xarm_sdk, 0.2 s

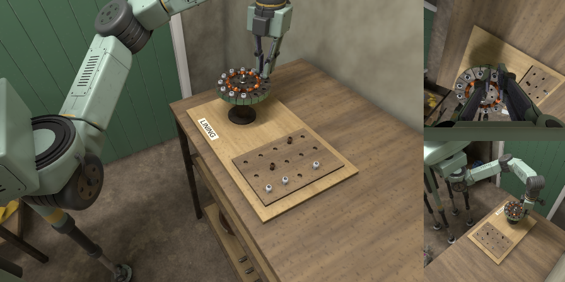R 740 53 147, 0 0 -100, 41 -91 0, 14. Base. Camera 354 -401 501, 30 62 -73, 87 -49 -6
arm.set_servo_cartesian([740.2, 52.6, 146.6, 180.0, 0.2, 24.2])
arm.set_gripper_position(97)
base.move(0.0, 0.0, 0.0)

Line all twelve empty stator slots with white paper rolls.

arm.set_servo_cartesian([738.4, 40.6, 162.6, 180.0, 0.2, 22.7])
arm.set_gripper_position(126)
base.move(-0.2, 0.0, 0.0)
